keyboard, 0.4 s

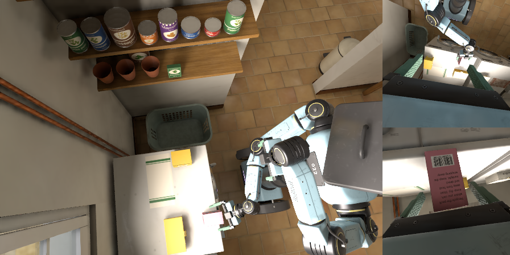R 142 1275 -135, -77 57 -29, 35 0 -94, 110. L 274 806 104, 0 100 0, 15 0 -99, 110. Camera 1355, 1 96 27, 100 -1 0

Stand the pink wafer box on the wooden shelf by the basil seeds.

R> a17 f9 s6
